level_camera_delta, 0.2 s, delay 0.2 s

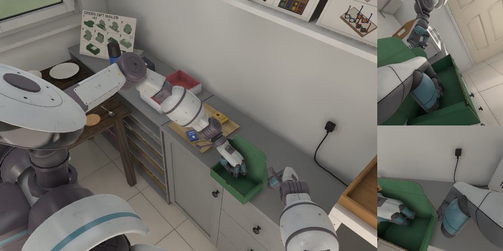R 321 1040 749, -41 83 39, 75 6 66, 0, tips 30 54 100, 26 61 154, 9 54 93. L 201 1139 849, 22 96 -19, -72 29 63, 0, tips 30 -55 100, 26 -59 153, 9 -55 93. Base. Camera 1958, -1 69 72, 100 1 0

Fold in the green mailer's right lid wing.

R467503505525506510500t501500500i501498499m500500500 L499517503498500498500t500501501i492491501m500500501 B500500500
